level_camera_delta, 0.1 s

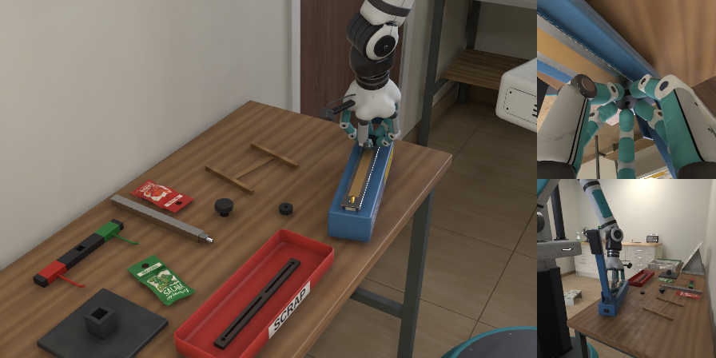R 187 636 1128, 9 95 30, 42 -31 85, 20, tips 0 -18 145, 19 -7 146, 10 15 145, -10 14 144, -19 -4 145. Base. Camera 731, -1 54 84, 100 3 0

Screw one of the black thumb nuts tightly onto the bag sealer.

R500498498496455486507t500496500i503499500m503504500r497504501l496498500 B500500500
